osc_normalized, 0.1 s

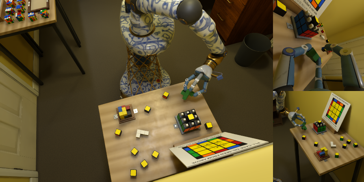R 511 201 91, 68 -69 -26, -53 -70 48, 44, tips 0 -30 147, 24 14 146, -27 16 146. Camera 899 -56 879, -47 -2 -88, 9 99 -7

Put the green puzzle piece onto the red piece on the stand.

[-0.001, 0.002, 0.000, 0.000, 0.000, 0.000, 0.42, 0.000, 0.000, 0.000, 0.000, 0.000, 0.000, 0.000, 0.000, 0.000]
